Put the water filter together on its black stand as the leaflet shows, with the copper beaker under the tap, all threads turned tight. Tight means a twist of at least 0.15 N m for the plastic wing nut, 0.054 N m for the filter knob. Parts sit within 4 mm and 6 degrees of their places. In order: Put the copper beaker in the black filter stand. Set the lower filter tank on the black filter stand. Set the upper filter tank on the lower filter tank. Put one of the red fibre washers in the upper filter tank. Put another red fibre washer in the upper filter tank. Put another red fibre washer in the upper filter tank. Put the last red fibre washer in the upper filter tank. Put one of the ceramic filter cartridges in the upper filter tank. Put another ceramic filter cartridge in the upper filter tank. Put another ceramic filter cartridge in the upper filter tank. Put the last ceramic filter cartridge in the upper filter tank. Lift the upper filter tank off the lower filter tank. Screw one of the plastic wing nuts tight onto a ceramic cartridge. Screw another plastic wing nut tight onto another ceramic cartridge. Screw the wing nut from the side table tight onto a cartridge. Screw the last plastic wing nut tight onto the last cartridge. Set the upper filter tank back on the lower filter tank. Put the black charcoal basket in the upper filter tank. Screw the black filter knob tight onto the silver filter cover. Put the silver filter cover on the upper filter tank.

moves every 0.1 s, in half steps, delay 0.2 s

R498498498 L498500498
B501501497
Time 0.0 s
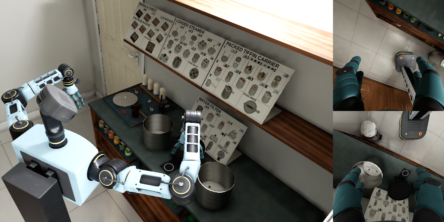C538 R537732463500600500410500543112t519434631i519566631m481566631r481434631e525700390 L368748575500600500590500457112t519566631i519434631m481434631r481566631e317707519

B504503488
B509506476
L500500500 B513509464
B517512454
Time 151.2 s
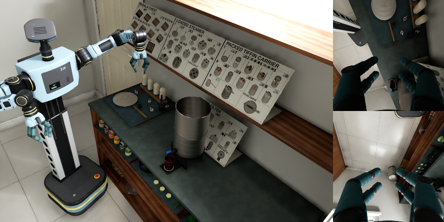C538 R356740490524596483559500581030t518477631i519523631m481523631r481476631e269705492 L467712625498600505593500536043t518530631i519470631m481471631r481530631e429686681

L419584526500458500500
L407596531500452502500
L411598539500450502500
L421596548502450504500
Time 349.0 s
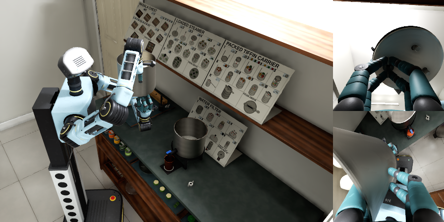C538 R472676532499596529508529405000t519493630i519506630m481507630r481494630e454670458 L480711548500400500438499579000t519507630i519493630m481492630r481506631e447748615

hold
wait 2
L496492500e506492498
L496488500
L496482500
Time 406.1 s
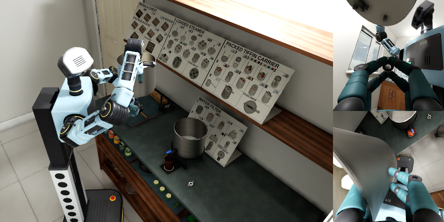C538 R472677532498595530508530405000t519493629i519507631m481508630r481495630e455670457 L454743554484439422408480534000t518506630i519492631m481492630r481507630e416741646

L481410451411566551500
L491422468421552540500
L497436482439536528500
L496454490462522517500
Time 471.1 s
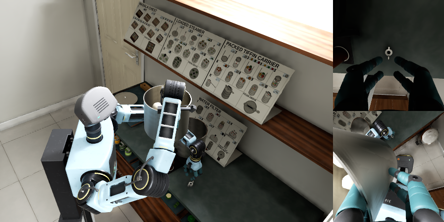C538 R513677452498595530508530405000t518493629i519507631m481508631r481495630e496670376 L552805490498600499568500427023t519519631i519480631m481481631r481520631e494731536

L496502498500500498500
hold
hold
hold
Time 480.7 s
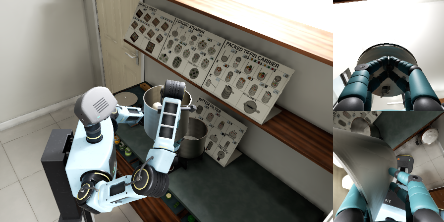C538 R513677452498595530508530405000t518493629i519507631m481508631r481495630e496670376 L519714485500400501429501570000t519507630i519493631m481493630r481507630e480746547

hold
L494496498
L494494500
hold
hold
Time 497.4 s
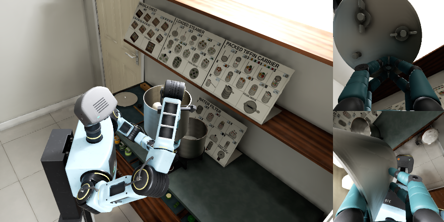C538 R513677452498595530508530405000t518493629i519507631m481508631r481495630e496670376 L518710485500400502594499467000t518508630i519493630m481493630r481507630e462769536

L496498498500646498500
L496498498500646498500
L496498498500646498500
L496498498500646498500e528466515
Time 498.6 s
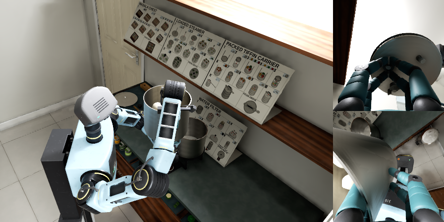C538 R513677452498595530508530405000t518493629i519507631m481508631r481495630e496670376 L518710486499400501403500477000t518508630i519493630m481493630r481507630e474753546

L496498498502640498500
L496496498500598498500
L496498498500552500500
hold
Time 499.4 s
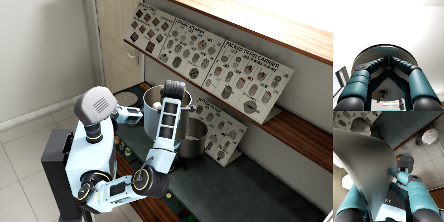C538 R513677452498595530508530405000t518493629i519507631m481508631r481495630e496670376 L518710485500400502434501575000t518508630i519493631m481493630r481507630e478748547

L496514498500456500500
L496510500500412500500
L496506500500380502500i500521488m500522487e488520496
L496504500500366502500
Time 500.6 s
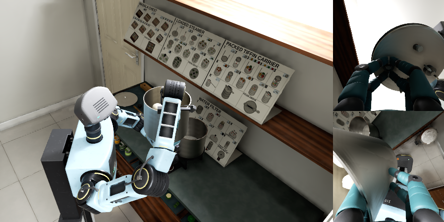C538 R513678452498596529509529405000t518493629i519507631m481508631r481495630e496670377 L518712485500400502433499425000t518508630i519493631m481493630r481507630e472757545

L496504500500360502500
L496504500500362502500
L496504500500362502500
L496502500500360502500e477530477
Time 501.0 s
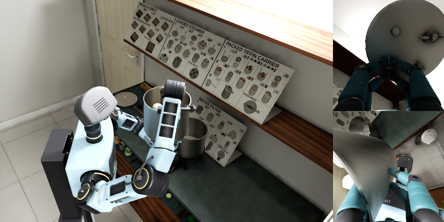C538 R513678452498596529509529405000t518493629i519507631m481508631r481495630e496670377 L518712485499400502508498400000t519508630i519493631m481493630r481507630e469761542

L498502500500360502500
L498502500500360502500
L496504500500360502500
L496504500500360502500e471532465
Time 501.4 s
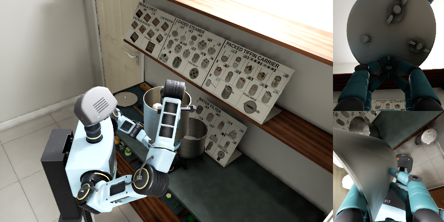C538 R513678452498596529509529405000t518493629i519507631m481508631r481495630e496670377 L518711485499400501577498436000t519508630i519493631m481493630r481507630e464766539

L496504500498360502500
L496504500498360502500
L496504500498360502500
L496502500500362504500e469528451
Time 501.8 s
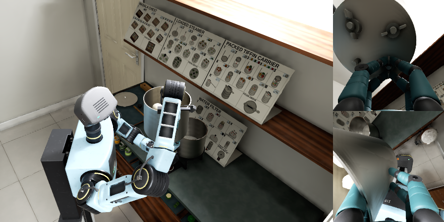C538 R513678452498596529509529405000t518493629i519507631m481508631r481495630e496670377 L518711485499400502599499511000t519508630i519493631m481493630r481507630e460772533

L498502500500362504500
L498502500500360504500
L498504500498360502500e472522439
L496504500498360502500
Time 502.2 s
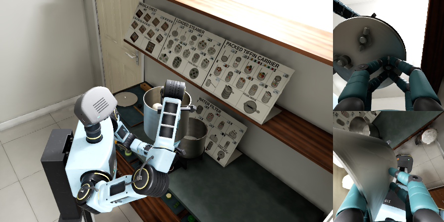C538 R513678452498596529509529405000t518493629i519507631m481508631r481495630e496670377 L518711485499400501561501579000t519507630i519493631m481493630r481507630e454777525

L496504500498360502500
L496504500500360502500
L498502500500360502500e476508427
L498502500500368502500
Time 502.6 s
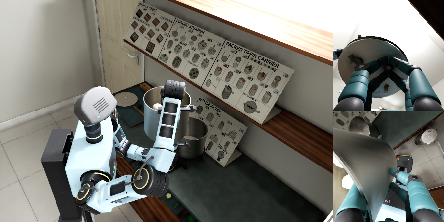C538 R513678452498596529509529405000t518493629i519507631m481508631r481495630e496670377 L518711485499400502485502599000t519507630i519493631m481493630r481507630e449781514

L498504502498406502500
L498504502498448502500
hold
L496504502
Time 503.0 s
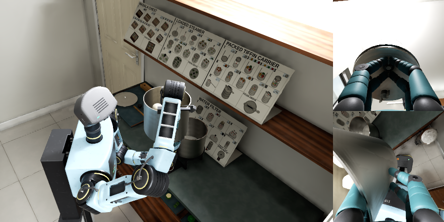C538 R513678452498596529509529405000t518493629i519507631m481508631r481495630e496670377 L518711485499400501427501568000t518507630i519493631m481493630r481507630e445782503

hold
hold
L496494500
L496486500500508500500
L496484500500548498500
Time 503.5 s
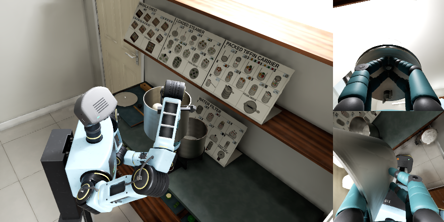C538 R513678452498596529509529405000t518493629i519507631m481508631r481495630e496670377 L518711485500400502424501564000t518507630i519493631m481493630r481507630e445782501

L496490500502592498500e522498559
L496494500502628496500e528494579
L496498502502642498500
L496498502500646498500
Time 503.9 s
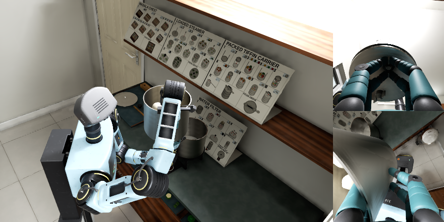C538 R513677451498595530508530405000t518493629i519507631m481508631r481495630e496670376 L518710485499400501448502585000t519507630i519493631m481493630r481507630e446782504

L496498500500646498500e534482573
L496498498502646498500
L496498498502646498500
L496498500502646498500
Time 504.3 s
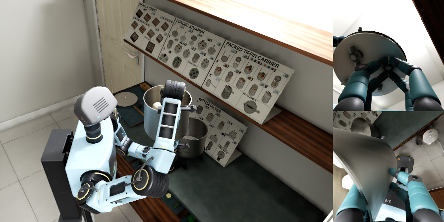C538 R513677452498595530508530405000t518493629i519507631m481508631r481495630e496670376 L518710486499400502530502595000t519507630i519493631m481493630r481507630e451780518

L496498500500646498500e538466557
L496496498500646496500
L496496498500646496500
L496498498502646496500
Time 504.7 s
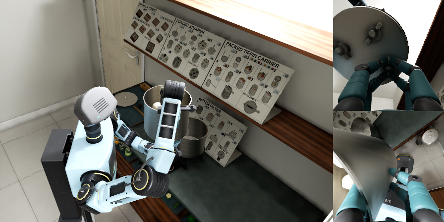C538 R513677452498595530508530405000t518493629i519507631m481508631r481495630e496670376 L518710486500400502592501540000t519507630i519493631m481493630r481507630e456775529

L496498498502646498500
L496498500502646498500e533462537
L496496500500646498500
L496496500500646498500
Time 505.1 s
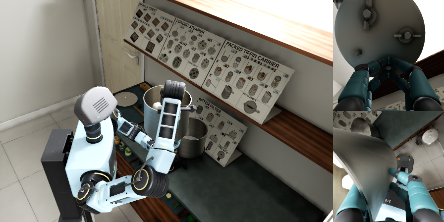C538 R513677451498595530508530405000t518493629i519507631m481508631r481495630e496670376 L518710485500400501590499457000t519507630i519493631m481493630r481507630e462769536

L496498498500646496500
L496498498500646496500e531466521
L496498498500646496500
L496496498502646498500
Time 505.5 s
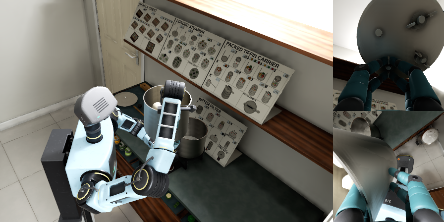C538 R513677452498595530508530405000t518493629i519507631m481508631r481495630e496670376 L518710486500400502527498404000t519507630i519493631m481493630r481507630e466764541

L496496498502646498500
L496496498502646498500e524468511
L496498498500646498500
L496498498500646498500
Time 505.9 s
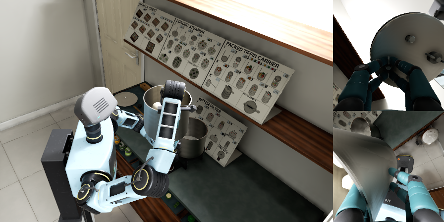C538 R513677452498595530508530405000t518493629i519507631m481508631r481495630e496671376 L518710486500400501445499417000t519507630i519493631m481493630r481507630e471758545

L496498498500646498500e524470507
L496498498500648498500
L496496498500648498500
L496498498500646498500
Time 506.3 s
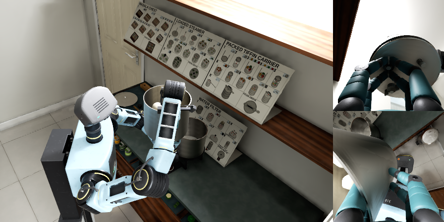C538 R513677452498595530508530405000t518493629i519507631m481508631r481495630e496670376 L518710486500400501401500487000t519507630i519493631m481493630r481507630e474753546

L496498498502638498500e518474503
L496498498500598498500
L496496498500554498500
hold
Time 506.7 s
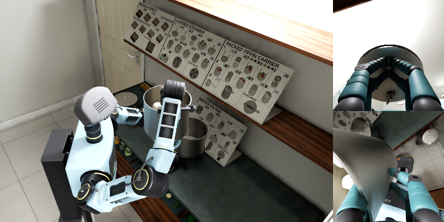C538 R513677452498595530508530405000t518493629i519507631m481508631r481495630e496670376 L518710486500400501424501565000t519507630i519493631m481493630r481507630e477749547

hold
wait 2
L494508498
L494516498500492500500
L496516498500456500500
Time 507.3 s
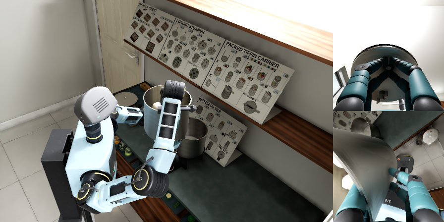C538 R513677452498595530508530405000t518493629i519507631m481508631r481495630e496670376 L518709486499400502434502575000t519507630i519493631m481493630r481507630e478747547

L496510500500414502500
L496506500500382502500e486522496
L496504500500368502500
L496502498500364502500
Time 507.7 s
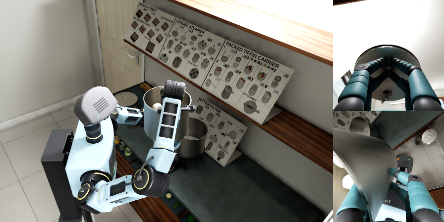C538 R513678452498596529509529405000t518493629i519507631m481508631r481495630e496670377 L518711485499400502420502560000t518507630i519493631m481493630r481507630e477749547

L496504498500362502500e484524492
L498504500500362502500
L498504500500362502500
L498504500500364502500
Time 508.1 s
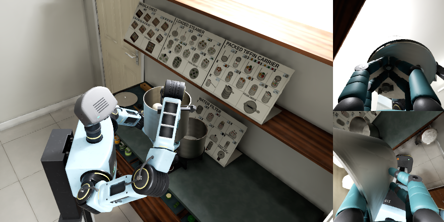C538 R513678452498596529509529405000t518493629i519507631m481508631r481495630e496670377 L518711485500400502401500488000t518507630i519493631m481493630r481507630e475753546

L496504500500364502500
L496502500500364502500e480526487
L496502500500364502500
L496502500500362502500
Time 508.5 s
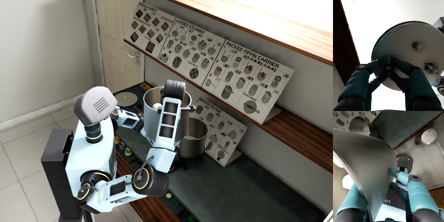C538 R513678452498596529508529405000t518493629i519507631m481508631r481495630e496670377 L518711485499400502438499421000t518507630i519493631m481493630r481507630e471758544

L496504500500362502500
L496504500500362502500e479530481
L496504500500364502500
L498502500500364502500
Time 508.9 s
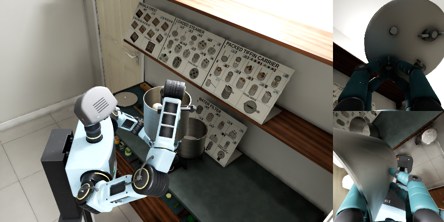C538 R513678452498596529509529405000t518493629i519507631m481508631r481495630e496670377 L518711485499400502513498401000t519508630i519493631m481493630r481507630e467763541

L496502500500364502500
L496502498500364502500e473530469
L496504498500362502500
L496504500498362502500
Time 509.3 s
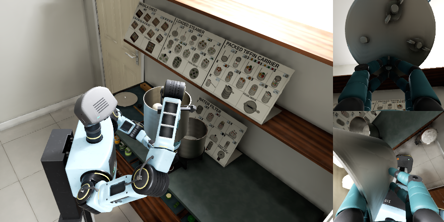C538 R513678452498596529509529405000t518493629i519507631m481508631r481495630e496670377 L518711485499400501579498439000t519507630i519493631m481493630r481507630e463768538

L498504500498362502500e471532459
L498504500500364502500
L498502500500364504500
L496502500500364504500
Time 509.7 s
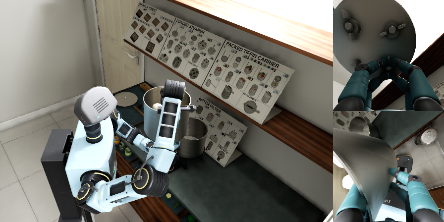C538 R513678452498596529509529405000t518493629i519507631m481508631r481495630e496670377 L518711485499400502599499514000t519507630i519493631m481493630r481507630e459773532

L496504500498364502500e470524445
L496504500500362502500
L498504500500362502500
L498504500498362504500
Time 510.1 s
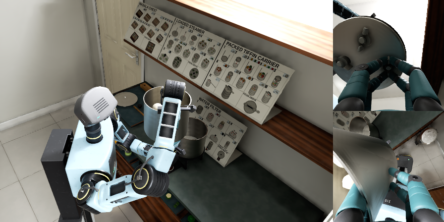C538 R513678452498596529508529405000t518493629i519507631m481508631r481495630e496670377 L518711485499400501561501580000t519507630i519493631m481493630r481507630e453778523

L498504500498364502500e474514429
L496502500498364502500
L496502500500370502500
L496504502500398502500
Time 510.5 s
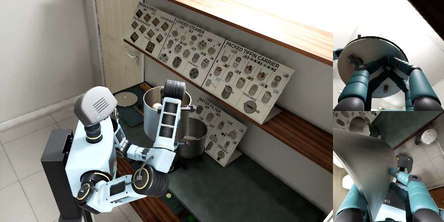C538 R513678452498596529509529405000t518493629i519507631m481508631r481495630e496670377 L518711485499400501486502599000t519507630i519493631m481493630r481507630e448781512

L498504502500432502500
L498504502500464500500
hold
hold
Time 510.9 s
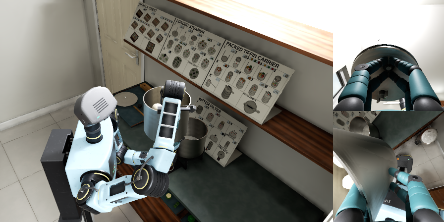C538 R513678452498596529509529405000t518493629i519507631m481508631r481495630e496670377 L518711485500400501431501572000t519507630i519493631m481493630r481507630e445782502

hold
hold
L496494500e506500506
L496488500500508500500e508500510
L496488500500544500500e513500530
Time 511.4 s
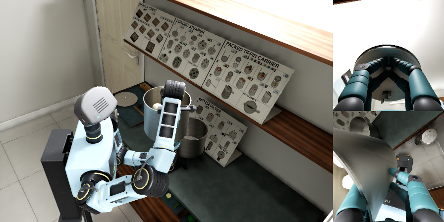C538 R513678452498596529509529405000t518493629i519507631m481508631r481495630e496670377 L518711485499400501426501567000t518507630i519493631m481493630r481507630e445781501

L496492500500588498500e519498551
L496496500500620498500e524494569
L496498502500632498500
L496498500502634498500
